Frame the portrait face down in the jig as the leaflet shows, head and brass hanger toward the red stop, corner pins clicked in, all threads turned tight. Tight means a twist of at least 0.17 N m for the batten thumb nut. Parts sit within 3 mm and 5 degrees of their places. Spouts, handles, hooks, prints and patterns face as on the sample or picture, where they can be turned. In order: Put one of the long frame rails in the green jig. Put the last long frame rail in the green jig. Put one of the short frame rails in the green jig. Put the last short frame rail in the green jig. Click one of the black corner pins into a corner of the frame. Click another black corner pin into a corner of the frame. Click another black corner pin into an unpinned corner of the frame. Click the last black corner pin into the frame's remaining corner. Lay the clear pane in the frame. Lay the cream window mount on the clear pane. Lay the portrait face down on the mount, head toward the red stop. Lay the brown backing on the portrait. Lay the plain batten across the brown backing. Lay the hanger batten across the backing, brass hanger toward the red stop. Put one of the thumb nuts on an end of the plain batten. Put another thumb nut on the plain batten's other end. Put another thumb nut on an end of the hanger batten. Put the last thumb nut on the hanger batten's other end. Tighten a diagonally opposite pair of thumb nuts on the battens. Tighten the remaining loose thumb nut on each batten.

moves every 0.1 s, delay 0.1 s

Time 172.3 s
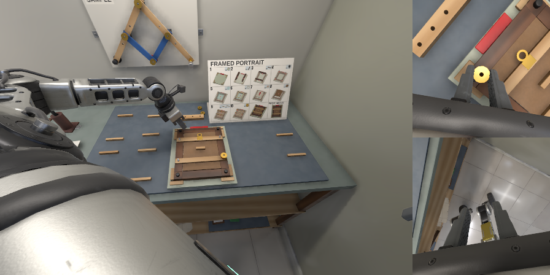C548 R600577262500600500566500425036e622525193 L477614364531593519551500414022e405543313 E536548

L499493443499520499500
L499494443500520498500
L498495444500519497500
L498497449500517497500
L499501458500515498500
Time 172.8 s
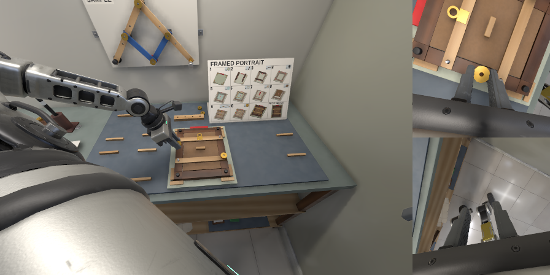C548 R600577262500600500566500425036e622525193 L476610334539592506518499402022e398523306 E536548

L500508475500509499500
L500514491
L500511499
L500504500500500500500
hold
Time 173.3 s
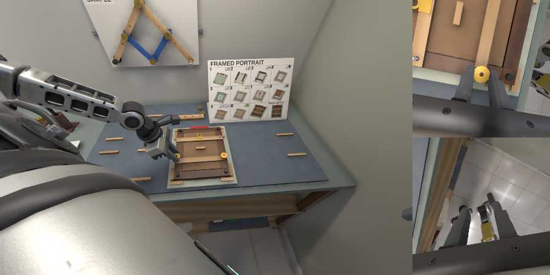C548 R600577262500600500566500425036e622525193 L475614325541591502507499400022e398521306 E536548

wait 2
L500502501
L501504501
L501505501
L501505501
L500505500
